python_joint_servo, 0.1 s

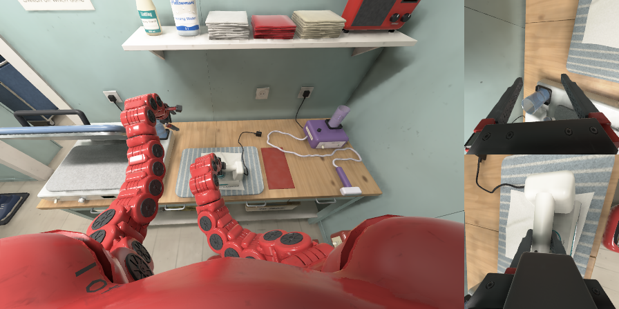R joints -16 9 -25 22 -70 -32 101, 587 26 115, 41 -23 -88, -91 -4 -41, 33. L joints 44 21 -25 14 -14 -31 91, 790 266 278, 54 -8 -84, -83 -19 -52, 78. Torso joints 824. Camera 158 -1 822, 59 -3 -80, -4 -100 0
right.servo_j([-0.281, 0.161, -0.441, 0.389, -1.228, -0.560, 1.770])
right.gripper.move(0.033)
left.servo_j([0.772, 0.373, -0.437, 0.243, -0.238, -0.548, 1.593])
left.gripper.move(0.078)
torso.move(0.824)

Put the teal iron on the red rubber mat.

right.servo_j([-0.298, 0.166, -0.443, 0.397, -1.242, -0.571, 1.746])
right.gripper.move(0.000)
left.servo_j([0.772, 0.371, -0.439, 0.246, -0.242, -0.549, 1.590])
